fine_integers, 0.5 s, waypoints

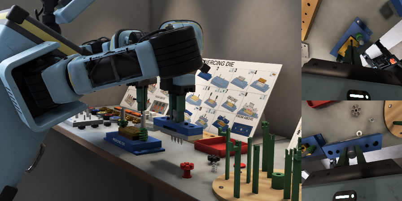R 436 -237 143, 1 0 -100, 8 -100 0, 24. L 434 -7 135, 0 0 -100, -85 -52 0, 4. Base. Camera -185 -1345 384, 43 89 -15, 90 -44 0
43615,-23686,14276,31375,1222,100,2396,43412,-726,13496,27386,-15365,-58,440,0,0,0

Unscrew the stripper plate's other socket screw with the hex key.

43532,-23631,14932,31369,1221,126,33,43329,-678,12597,27520,-15118,-51,0,-17,2,1
